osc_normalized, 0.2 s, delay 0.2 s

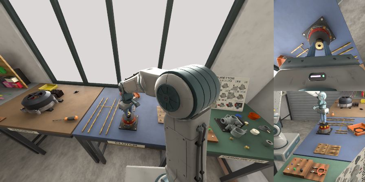R 431 227 110, 0 0 -100, -80 60 0, 26. Base. Camera 11 154 618, 80 3 -60, 4 -100 0

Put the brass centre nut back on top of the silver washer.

[-0.001, 0.000, -0.013, -0.001, 0.000, 0.440, 0.31, 0.000, 0.000, 0.000]
